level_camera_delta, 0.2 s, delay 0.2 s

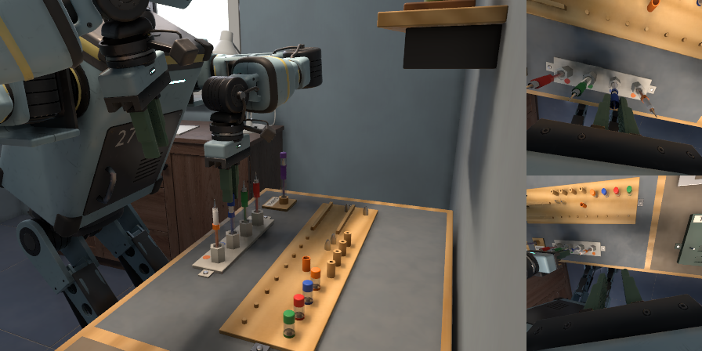R -160 132 593, 10 97 22, -16 24 -96, 26. L -76 295 821, 0 100 0, -40 0 -92, 15. Base. Camera 414, -1 30 96, 100 2 0

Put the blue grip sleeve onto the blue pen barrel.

R500500500 L500510499500500500494
